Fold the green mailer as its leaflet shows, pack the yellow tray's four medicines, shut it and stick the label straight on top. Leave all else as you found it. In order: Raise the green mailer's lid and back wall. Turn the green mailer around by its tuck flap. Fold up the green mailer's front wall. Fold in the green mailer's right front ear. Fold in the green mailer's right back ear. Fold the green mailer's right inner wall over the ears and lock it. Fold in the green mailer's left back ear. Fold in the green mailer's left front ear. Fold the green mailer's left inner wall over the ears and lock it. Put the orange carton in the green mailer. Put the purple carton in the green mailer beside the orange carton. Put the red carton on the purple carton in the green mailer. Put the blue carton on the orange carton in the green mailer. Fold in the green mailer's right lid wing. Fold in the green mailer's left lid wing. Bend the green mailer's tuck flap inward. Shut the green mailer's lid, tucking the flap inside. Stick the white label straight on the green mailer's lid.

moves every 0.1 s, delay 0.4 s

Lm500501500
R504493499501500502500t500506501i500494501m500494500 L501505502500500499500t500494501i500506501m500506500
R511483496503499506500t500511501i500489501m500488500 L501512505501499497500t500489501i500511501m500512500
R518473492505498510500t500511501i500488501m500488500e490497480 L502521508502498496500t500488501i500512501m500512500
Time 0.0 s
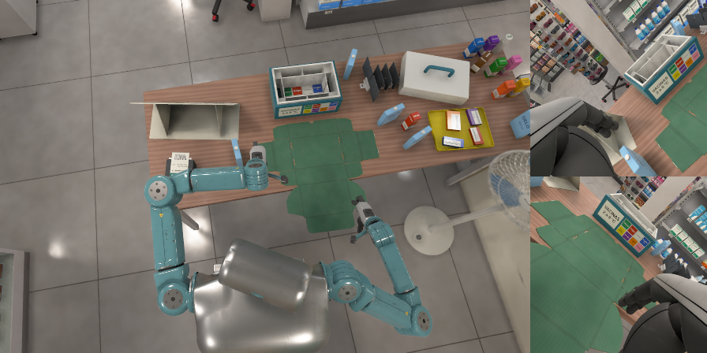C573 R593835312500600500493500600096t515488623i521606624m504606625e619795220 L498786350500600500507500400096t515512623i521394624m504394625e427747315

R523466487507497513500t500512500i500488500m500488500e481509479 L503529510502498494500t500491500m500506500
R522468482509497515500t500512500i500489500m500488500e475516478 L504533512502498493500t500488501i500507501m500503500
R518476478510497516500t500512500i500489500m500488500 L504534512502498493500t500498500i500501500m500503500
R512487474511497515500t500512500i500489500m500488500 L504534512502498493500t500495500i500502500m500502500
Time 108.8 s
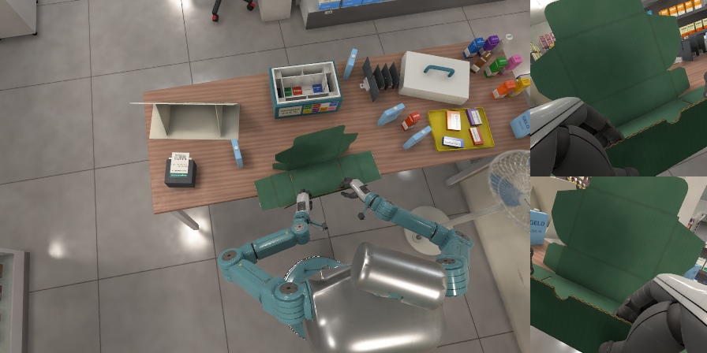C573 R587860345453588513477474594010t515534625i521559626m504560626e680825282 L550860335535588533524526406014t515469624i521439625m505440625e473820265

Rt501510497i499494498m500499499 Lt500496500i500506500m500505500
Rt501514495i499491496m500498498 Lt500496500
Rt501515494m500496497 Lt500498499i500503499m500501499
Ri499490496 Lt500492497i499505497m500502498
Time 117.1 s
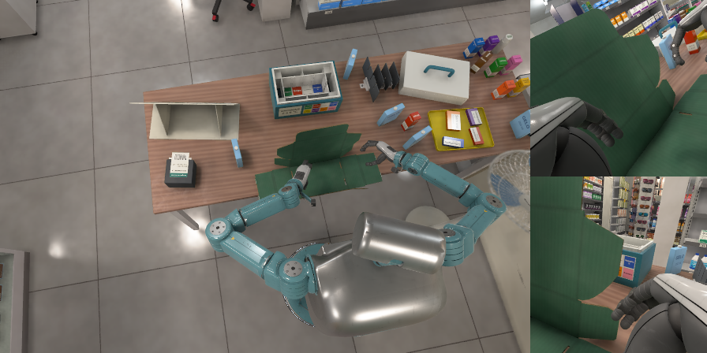C573 R614849381439579493476490597050t515514625i521579626m504579626e700801310 L547844356525596514474520406069t515495624i521411626m504411625e464798290

R481517529497500506500 L506499505498516508500
R477518525497500505500 L506500505498516508500
R475517522498500505500 L506500505498516508500
R477515517499500504500 L505501504498513507500
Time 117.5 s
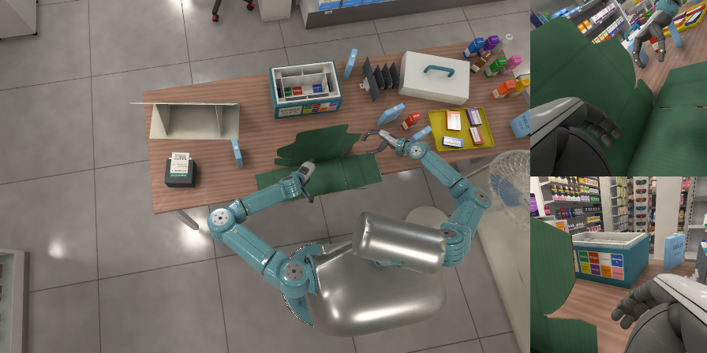C573 R615854396429569486476495597050t515514625i521579626m504579626e692806317 L549844357515599506451513414069t515495624i521411626m504411625e466791297

R482512513499501502500 L504502503499510506500
R490507507499501501500 L502507501500506504500
L500515500
L500524500
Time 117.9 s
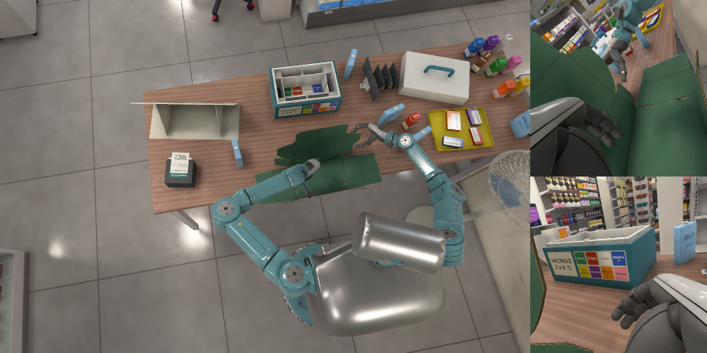C573 R605860406424562483475496597050t515514625i521579626m504579626e674814325 L551844359504600501431504427069t515495624i521411626m504411625e470784304

R500500500 L500531500
L500533500
L500533500e506515500
L500529500
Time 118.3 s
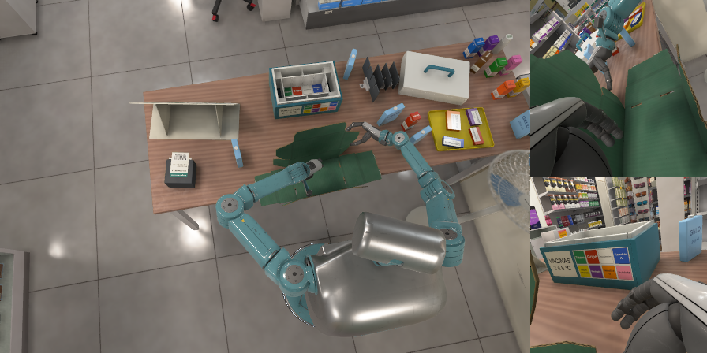C573 R602863409422561483476497597050t515514625i521579626m504579626e666816328 L552849360500600500426500433069t515495624i521411626m504411625e473784307

L500523500
L500517500
L500513500
L500510499
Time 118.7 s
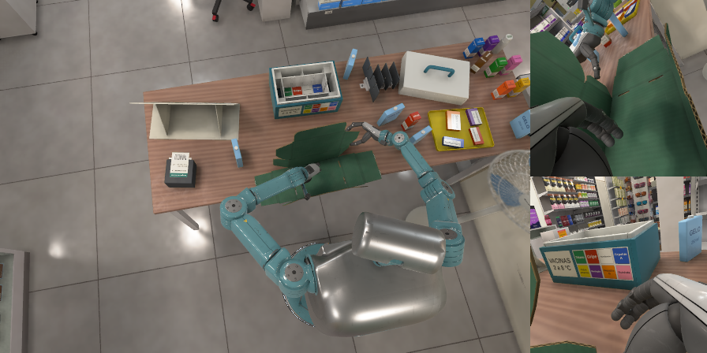C573 R602863409423561483476497597050t515514625i521579626m504579626e666816328 L552863360500600500426500432069t515495624i521411626m504411625e475791307

L500508500
L499508499499500500500
L499510499
L499513499m500498501
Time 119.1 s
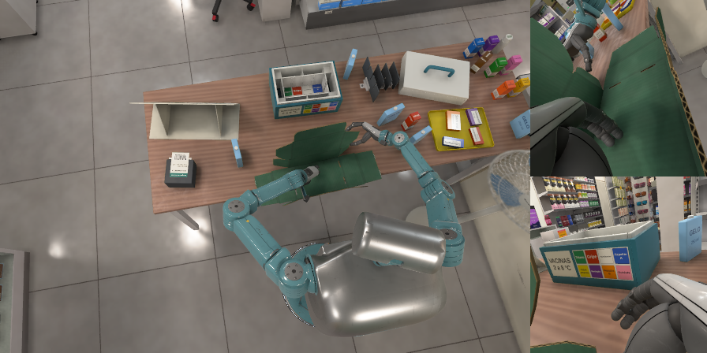C573 R602863409423561483476497597050t515514625i521579626m504579626e666816328 L552870360500600500426500432069t515495624i521411626m504411625e477795307

L498515498m500497501
L498516498t500498501i500498500m500496501
L498518498i500497500m500495501
R497503501499500504500 Lt500497501
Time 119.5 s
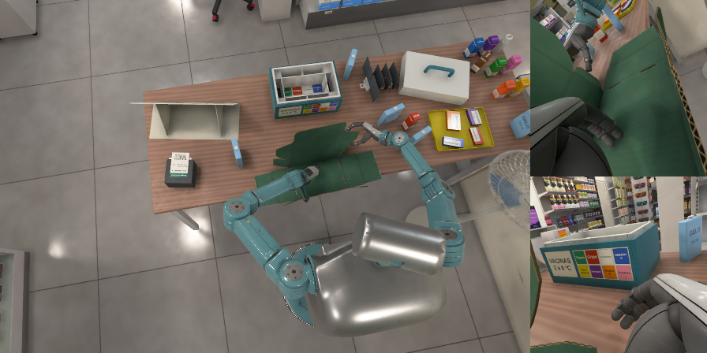C573 R602863408423561483476497597050t515514625i521579626m504579626e666816328 L552870360501600501426501432069t515497624i521412625m504413625e477796307

R493506499499500508500 Lt500496501i500495500m500494501
R489510496498500512500 Lt500495501m500493501
R488510493497500514500 Li500494500m500492501
R494507488497500511500
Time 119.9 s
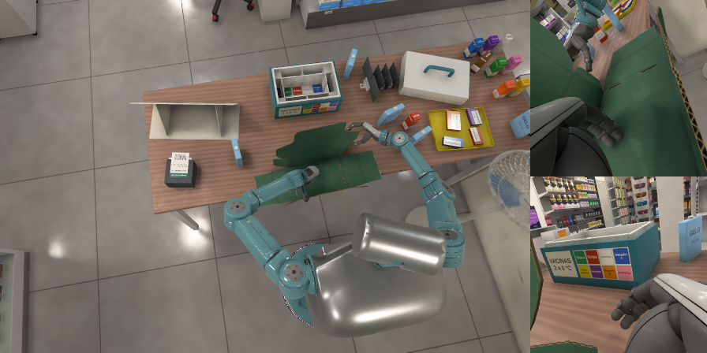C573 R602862408422560483476497597050t515514625i521579626m504579626e666816328 L552870360501600501426501432070t515498624i521414625m504414625e478796307

R502503483t501501500 Lt500494500i500493499m500492501
R507500480500499501500
R507498478 Li500493499
R503497478500498500500e525502484 Lt500493501i500501501
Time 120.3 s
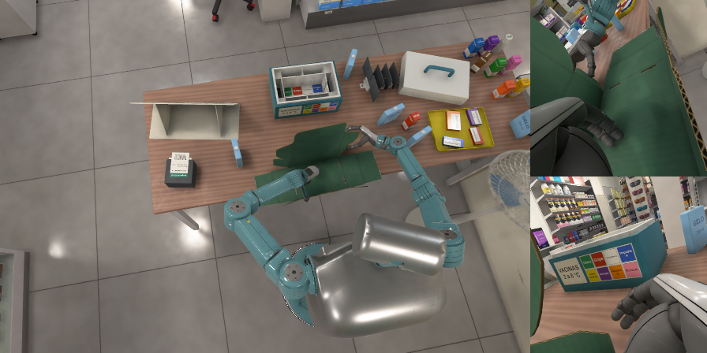C573 R597865405413545481476496597050t515514625i521579626m504579626e659820327 L552870360501600500426501432070t515498625i521413626m504412625e478796307

R498497478500497500500 Li500504501m499492502
R493498480500496500500 Lt499492501m499491502
R489498481499496500500 Lt500494501i500501500m500494502
R485498484499496500500 Lt500491500i500504500m500499501
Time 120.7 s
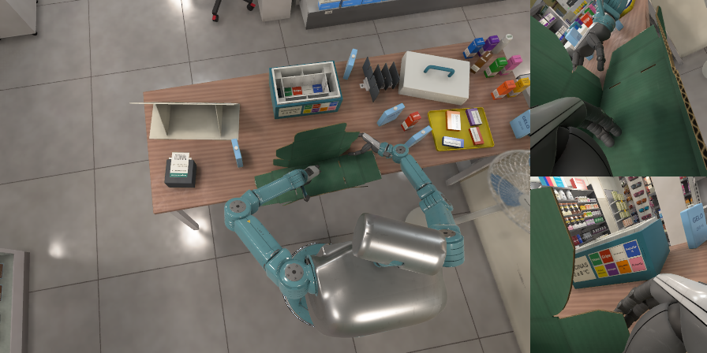C573 R599865396412544480476495597049t515515625i521579626m504579626e667824319 L552870360500600501426501432074t515498624i521406625m504412624e478796307

R481499488500497499500 Lt501485500i500508500m500502500
R481500492500497499500 Lt501481500i500511501m500504501
R485500496500498500500 L496518497t501482500i500510501m500503501
R491501499 Lt501485501i500507501m500501501
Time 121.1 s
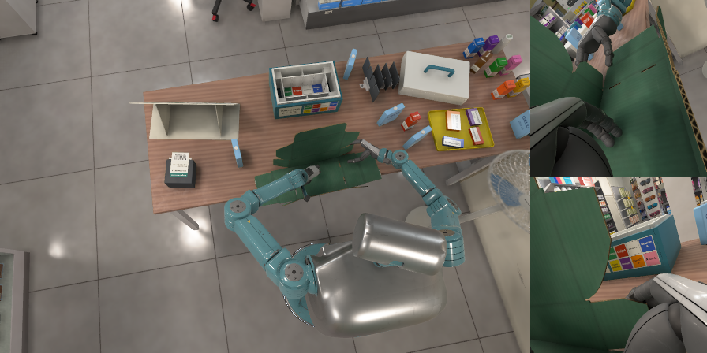C573 R596863387414544475471496596050t515515625i521579626m504579626e674824314 L552870360500600501426500432073t515498624i521408625m504412625e478796307

Lt500489500i500505500
R499501501m500500499 Lt500493500i500503500m500499500
Lt500495500i500502500
Rt500502500i500498500 Lt500497500m500498500
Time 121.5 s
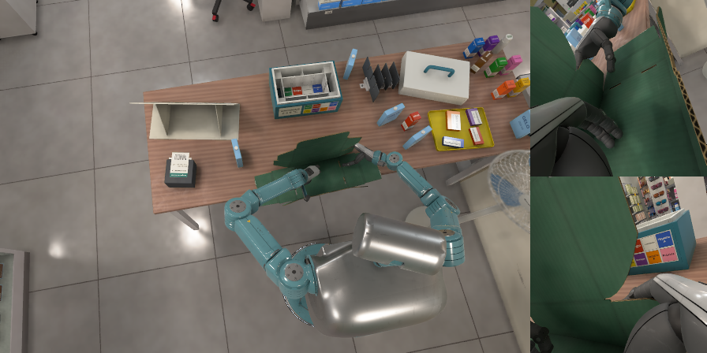C573 R589863383415544473467496594050t515515625i521579626m504579626e673825314 L553870361501600501426501433069t515496624i521410626m504414625e478796307

R497502501500501500500t500508500i500492500 Lm500498501
R495503500500502500500t500512500i500488500 Lt500498501i500502500
R492503500500503501500t500512500i500498500
R490505499500503501500t500511500i500504500
R489506498500504501500t500500499i500497499
R487507496500504501500t500502498i500491498m500498500 Lt500498500i500501500m500497501
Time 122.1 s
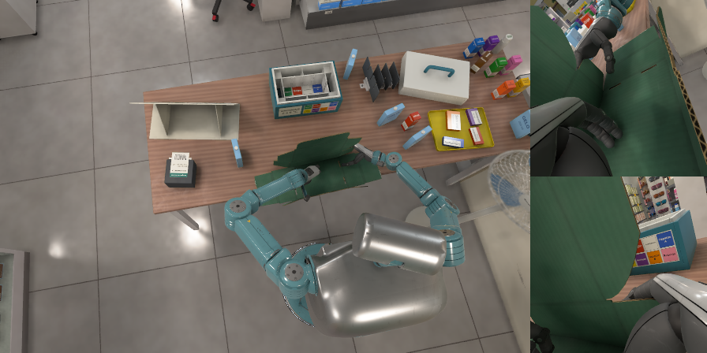C573 R589863383414544473468495595046t515517625i521577626m504579625e673825314 L553870361501600500426501433069t515496624i521410625m504414624e478796307

R485508495499503501500t501507497i499486498m500496500
R483509494499503502500t501513496i499488497m500494499
R484510494498502502500
R484511493498501502500t500509498i500494499m500495500 Lt500497501
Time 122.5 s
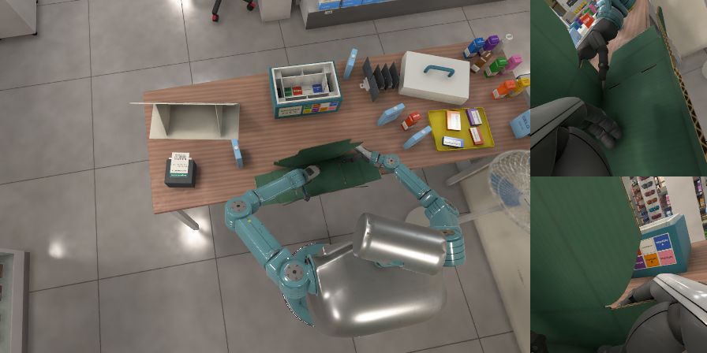C573 R587863384413544480474493596032t516529625i521574626m504579625e672826313 L553870361500600500426500432069t515496624i521411625m504414624e478796307

Rt500505499i500496500m500496500
Rt500504499i500496500m500496500
R489510492496498502500t500505499i500495499m500496499
Ri500495499
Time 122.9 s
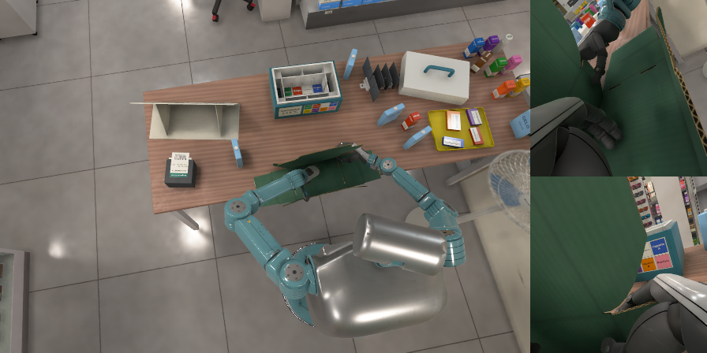C573 R585863385411544487481490598012t516539621i520559622m504574624e672827312 L552870361500600501426501432069t515498624i521412625m504415624e478796307

Rt500506499i500494499m500497500
hold
hold
hold
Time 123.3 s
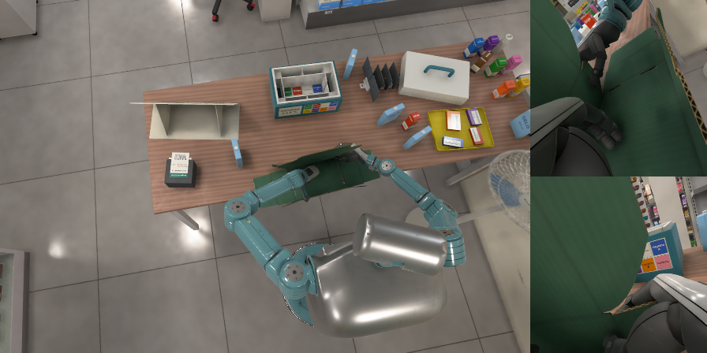C573 R584863385411545489483490598005t517542620i521556623m504569624e672827312 L552870361501600501427501432070t516500624i520415625m504415624e478796307

Rt500505498
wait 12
R490510493496496502500t500504498i500495498
R493509493496495501500t500502499i500498499
R496508493496494501500t500499500i500501500m500501500
R499506494496493501500t500498500
R502505496496493501500t500497501i500501500m500503500
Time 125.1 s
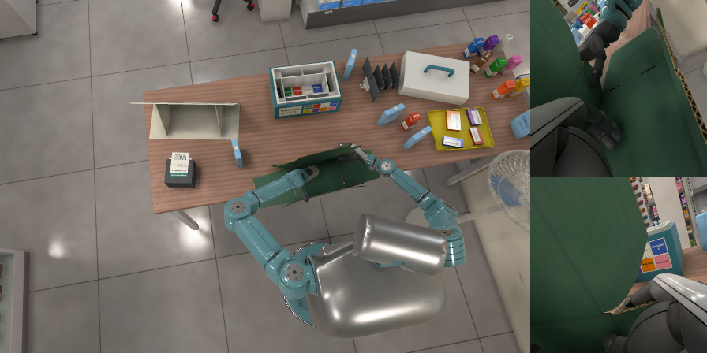C573 R584863385411544489483490598003t516543621i521556624m504566624e672827312 L552870360501600501427501432070t516500624i520415625m504415624e478796307

R505504498496493501500t500497500i500500499m500503500
R509503500496494501500t500493501i500503499m500506500
R514502502497495501500t499483502i499510499m500513501
R522501506t499478503i499516499m500519501
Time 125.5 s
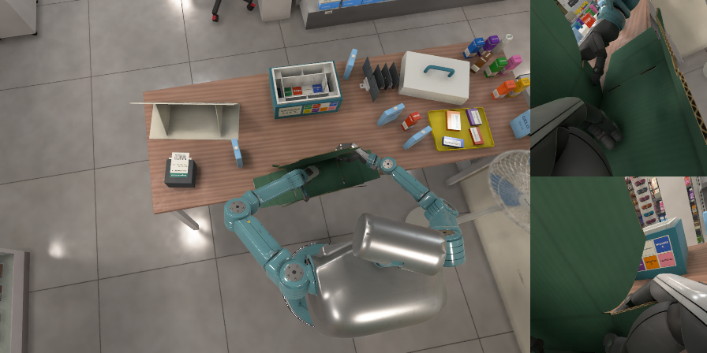C573 R585863384413545483477492597006t516542621i521560625m504567624e672827313 L552870360501600501427501432070t516500624i520414625m504415624e478796307

R525500508498500501500t499481502i499516499e509495500
R527497511499501501500i500507500m500504500e511493501
R529494512t500495500i500500501m500496500
R526493511500501501500t500497500m500494500
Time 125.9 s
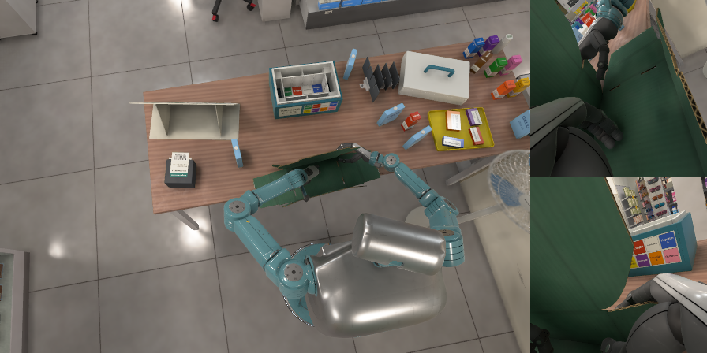C573 R588863383415545475469495595022t516534622i521568625m504574624e672826314 L552870360501600501426501432070t516500624i520414625m504415624e478796307

R520495509499501500500i500497501m500494500
R510498506
Ri500499500
hold
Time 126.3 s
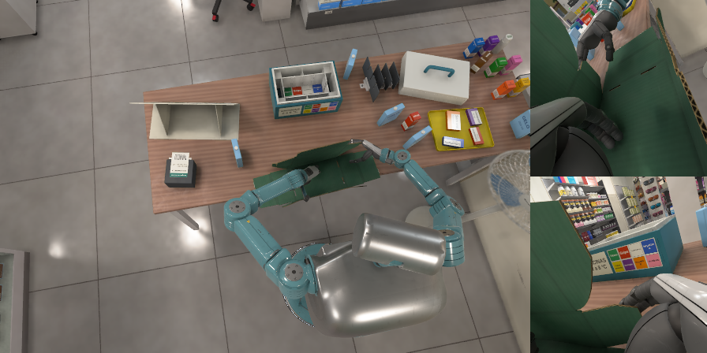C573 R600861387414544474469495595053t515516624i521582625m504586625e677823314 L552870360501600501426501432070t516500624i520414625m504415624e478796307

hold
hold
hold
R500503502
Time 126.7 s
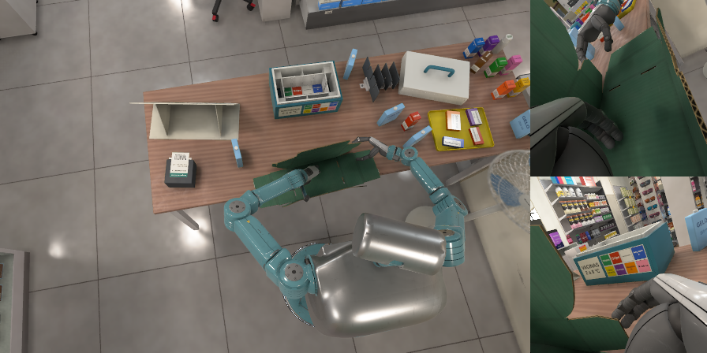C573 R605859389414544475470496595050t515514624i521579626m504580625e679822314 L552870360501600501426501432070t516500624i520414625m504415624e478796307

R500504502
hold
R499502502
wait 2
R506500491
R513500479501500500500
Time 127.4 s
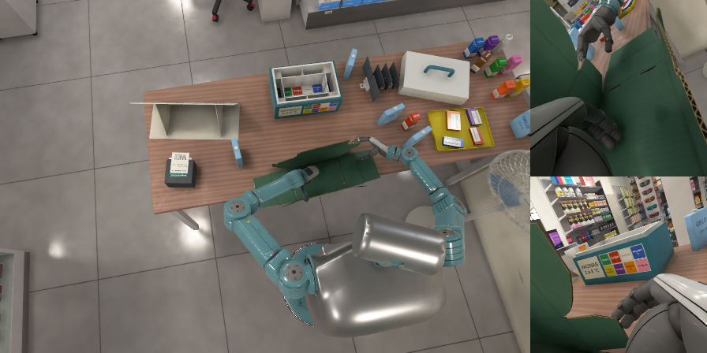C573 R605860389414544475470496595050t515514624i521579626m504580625e678822314 L552870360501600501426501432070t516500624i520414625m504415624e478796307

R522500468501500501500
R526499460501499501500
R528499457501499501500e533490461
R527499456501499501500e531487461
R527499456502499501500e527486460
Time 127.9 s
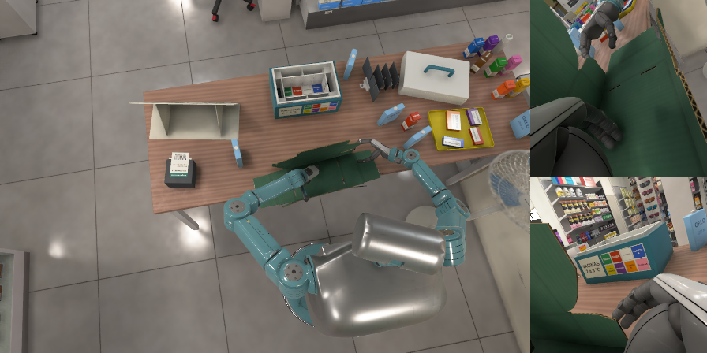C573 R608859385414544475470495595050t515514624i521580626m504580625e682822310 L552870360501600501426501432070t516500624i520414625m504415624e478796307

R527499455e523485459
R526499455501500501500e519484458
R523500454501500501500e513487454
R518502452501501501500e506492449
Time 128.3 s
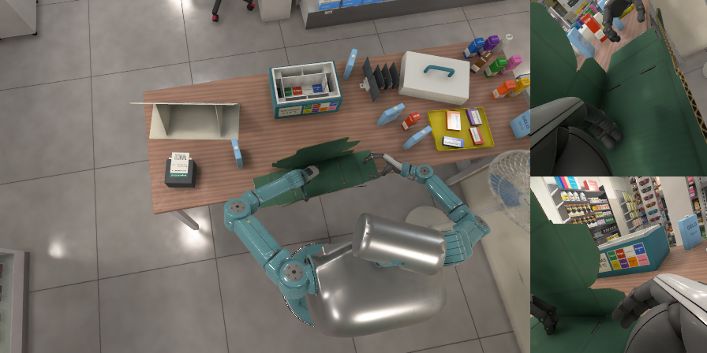C573 R619858366414544476470493595050t515514624i521579626m504580625e696818294 L552870360501600501426501432070t516500624i520414625m504415624e478796307

R510505453500503500500e502492450
R487509468498507498500e499496467
R465513485496510496500e496503488
R460512495496510496500e497505503
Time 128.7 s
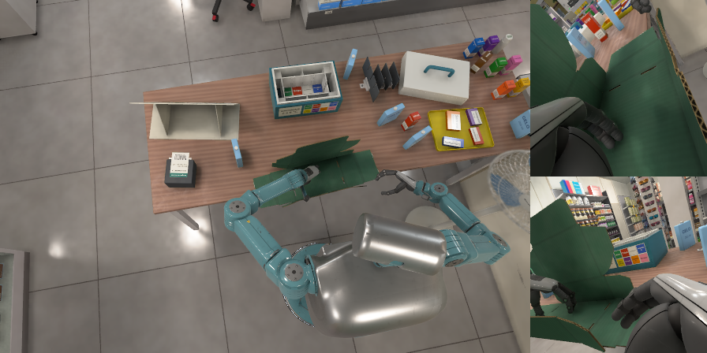C573 R630857347413544477470490595050t515514624i521579626m504580625e704812275 L552870361501600501426501432070t516500624i520414625m504415624e478796307

R468510499497508497500e500503512
R476509500498504498500e499504513
R481509501e496508511
R484507507499501500500
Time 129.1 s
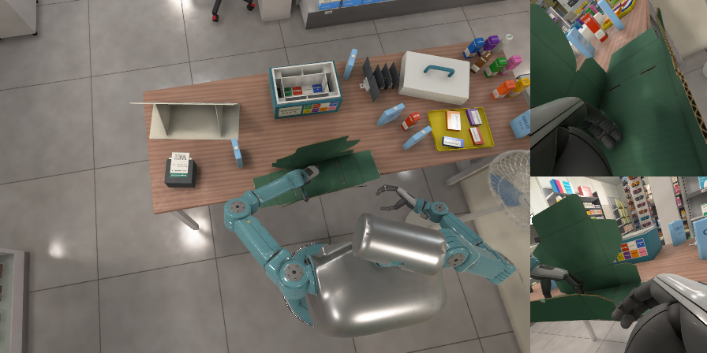C573 R625861332413546485479492597050t515514624i521579626m504580625e704810261 L552870360501600501426501432070t516500624i520414625m504415624e478796307

R487506515
R491502522
R495500525500501500500
R494498525500502500500
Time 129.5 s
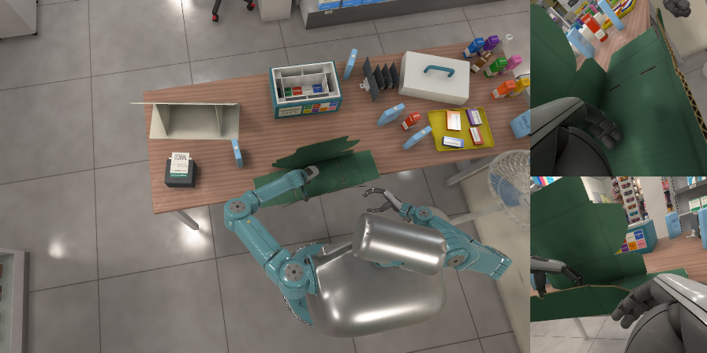C573 R614864332413549490486495599050t515514624i521579626m504580625e703813266 L552870361501600501426501432070t516500624i520414625m504415624e478796307

R490498524500503499500
R485498521500503499500
R482498517500504500500
R478498512500504500500
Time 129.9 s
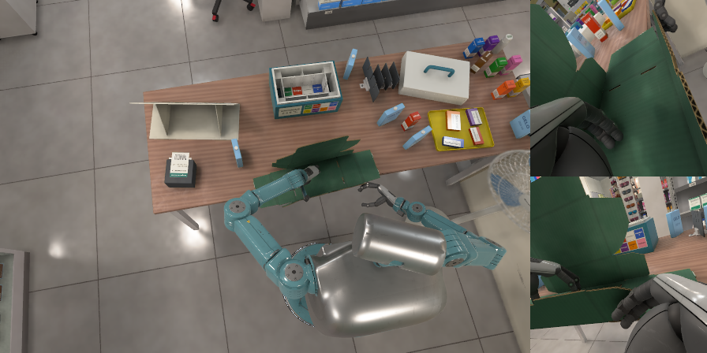C573 R610865340413548491487495599050t515514624i521579626m504579625e702815275 L552870361501600501426501432070t516500624i520414625m504415624e478796307

R476499508500503499500i501502500
R478499504
R483500501500501500500i502504500
R490501500i501503500
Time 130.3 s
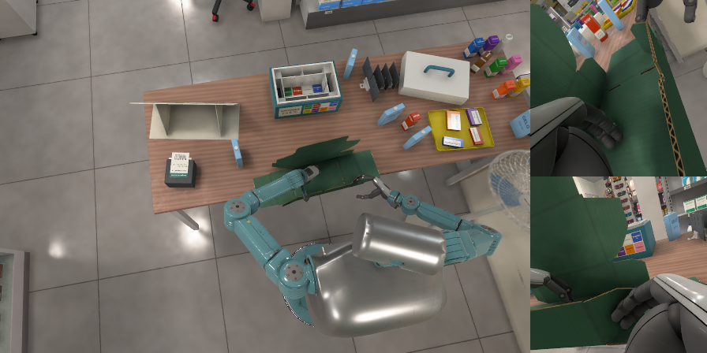C573 R604864348413549495492495600049t515514624i520578625m504579625e701815287 L552870361501600501426501432070t516500624i520414625m504415624e478796307

hold
hold
hold
R497502500499499500500t500506500m500495500
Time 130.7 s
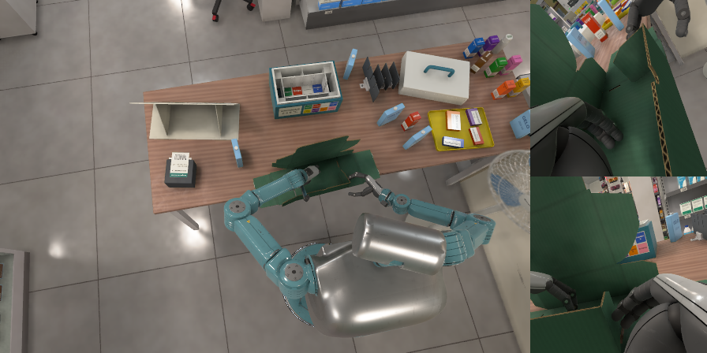C573 R596863350413549499496495600050t515514624i521579625m504579625e698815296 L552870361501600501426501432070t516500624i520414625m504415624e478796307

R495502500500497500500t500511500m500489500
R493503500501496500500t500512500m500488500
R492503500501495500500t500510500m500488500
R491503499500495501500t500509500m500503500
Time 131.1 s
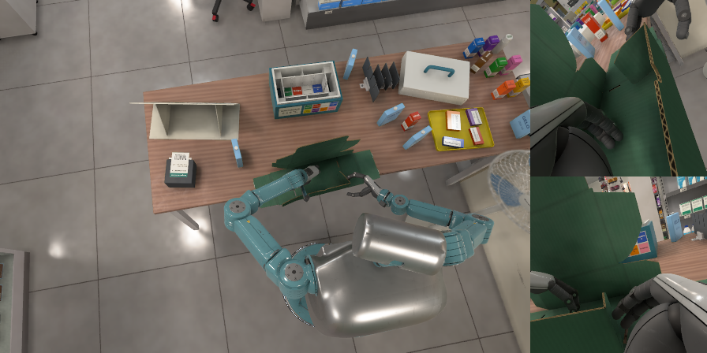C573 R595863350413549499496495600051t515514624i521581625m504579625e697816296 L552870361501600501426501432070t516500624i520414625m504415624e478796307

R491504499500495501500t500498500i499498500m500501500
R490504498500494500500t500500499i499495500m500500499
R491503499501494500500
R492502500501496500500t501504499i500495500m500495500
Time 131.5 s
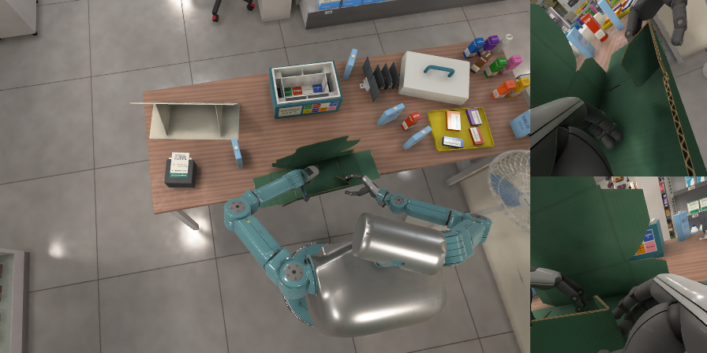C573 R593864349413549495491494599033t515526624i522581625m504568625e696816297 L552870361501600501426501432070t516500624i520414625m504415624e478796307

R494503500500497500500m500497500
R497502501t500504500i500497500m500497500
Rt500505499i500496499m500497499
Rt500505499i500496499m500496499
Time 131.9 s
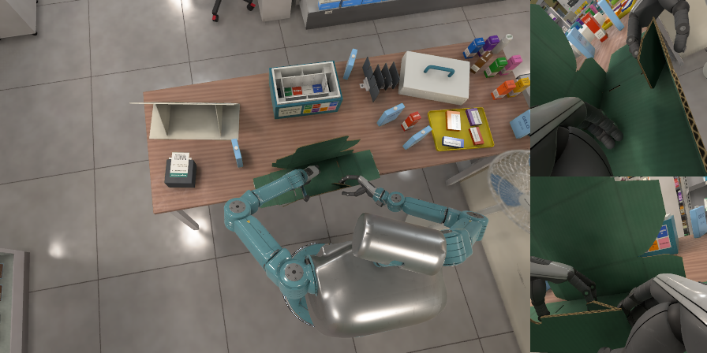C573 R589865348413548489483493598030t515528624i521577625m504568624e694818299 L552870361501600501426501432070t516500624i520414625m504415624e478796307

Rt500506498i500495499m500496499
Rt500505499m500496500
Rt500505499i500496500m500496500
Rt501505499i500496500m500495500
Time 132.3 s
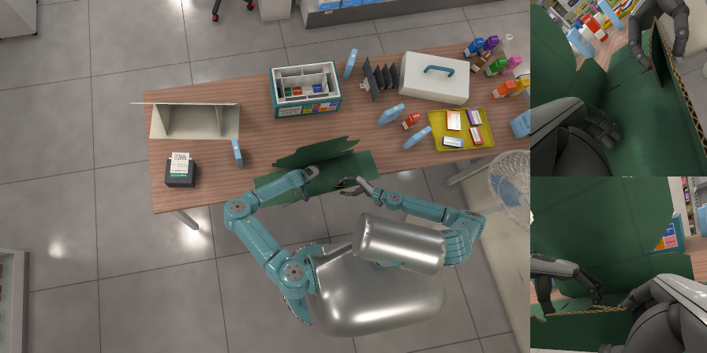C573 R588865348414548486481493598022t516532623i521573625m504565624e693818300 L552870361501600501426501432070t516500624i520414625m504415624e478796307

Rt501507498i500496499m500495498
Rt501508498i500495499m500494498
Rt501508498i500495499m501494498
Rt500508497m501493498
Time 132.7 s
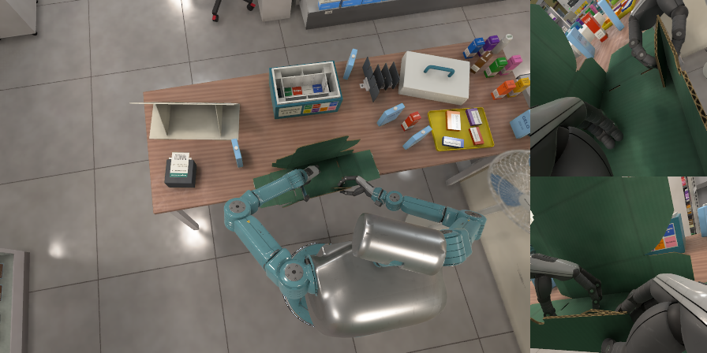C573 R588865348414548486481493598013t516538622i521568624m504562625e693818300 L552870361501600501426501432070t516500624i520414625m504415624e478796307

Rt500508497i500497499m501491497
Rt500508497i500497499
Rm500491497
Rt500509497
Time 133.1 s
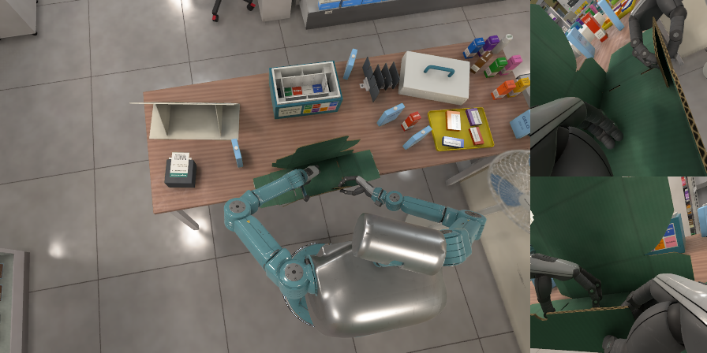C573 R588865348414548487481493598005t516541621i521562623m504561625e693819300 L552870361501600501426501432070t516500624i520414625m504415624e478796307

Rm500491497
hold
Rm500490496
Ri500497500
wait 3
Rt500507497i500499499
Rt500505499i500499500m501493498
R501501501499501500500t500501500i500499500m500498500
R504500502499503500500t500499500i500501500m500501500
R506500502499505500500
R509499504499506499500t500499499i500502500m500501499
R509498504498506499500t500498499i500503500m500502499
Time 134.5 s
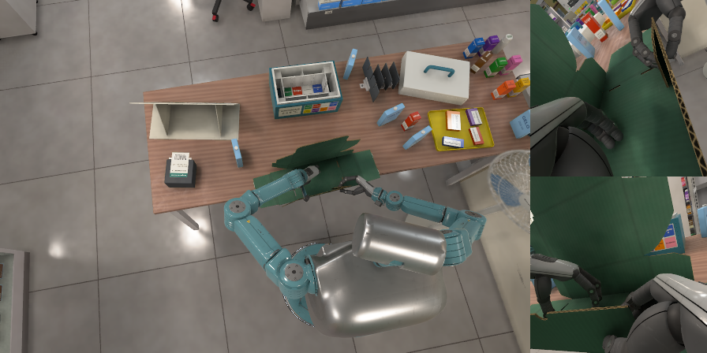C573 R588865348414548487481492598005t516541622i521561624m504561626e693819300 L552870361501600501426501432070t516500624i520414625m504415624e478796307

R510498504498506500500t500491501i500507501m500507499
R512498504499505500500t500481502i500515501m500514499
R515499504499504500500t500477502i500522501m501516500e508496489
R520499504t500484501i500516500m501510500e510494486
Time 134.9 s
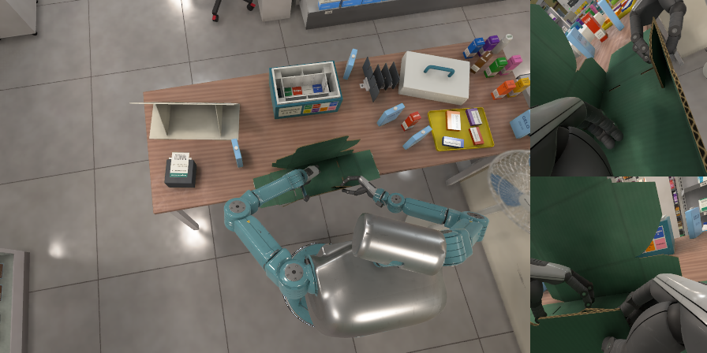C573 R590865348413549492488494599009t516539622i521563624m503563626e694818298 L552870361501600501426501432070t516500624i520414625m504415624e478796307

R524498503i500506500e512493484
R529495503500499500500i500497500e514490481
R530493503i500495500e513490478
R526494502i500495500
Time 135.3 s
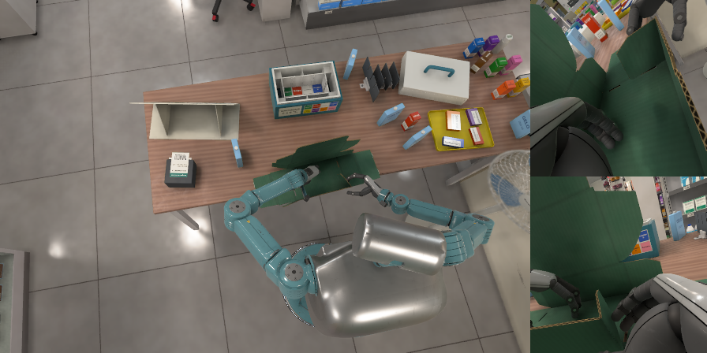C573 R596864350413549497495496600046t516519624i521582625m504578625e697815296 L552870361501600501426501432070t516500624i520414625m504415624e478796307

R519496501
R510498502
hold
hold
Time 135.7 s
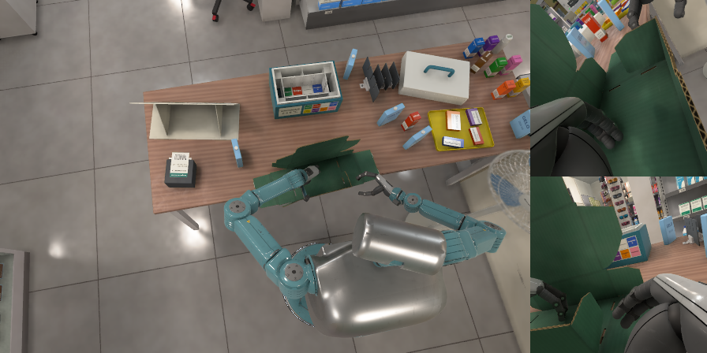C573 R608861350413549497494496600051t516514624i521581625m504580625e703811288 L552870361501600501426501432070t516500624i520414625m504415624e478796307

R500500503500499500500
R502496513500499499500
R505490526500499497500
R508484538500498496500
